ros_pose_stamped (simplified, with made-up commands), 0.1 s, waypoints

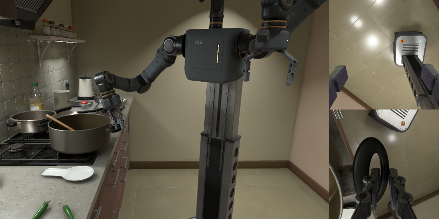R 393 -297 148, -11 31 -94, -43 84 33, 14. L 402 337 413, 0 0 -100, 0 -100 0, 106. Camera 1138 512 501, -78 -57 -24, -60 80 2
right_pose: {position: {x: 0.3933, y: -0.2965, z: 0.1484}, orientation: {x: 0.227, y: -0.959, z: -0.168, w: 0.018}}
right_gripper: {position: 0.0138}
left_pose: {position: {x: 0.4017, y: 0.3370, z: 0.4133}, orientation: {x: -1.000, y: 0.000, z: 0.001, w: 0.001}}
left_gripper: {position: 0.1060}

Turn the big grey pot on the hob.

right_pose: {position: {x: 0.4003, y: -0.2909, z: 0.1475}, orientation: {x: 0.223, y: -0.959, z: -0.175, w: 0.012}}
right_gripper: {position: 0.0000}
left_pose: {position: {x: 0.4022, y: 0.3369, z: 0.4131}, orientation: {x: -1.000, y: 0.000, z: 0.000, w: 0.000}}
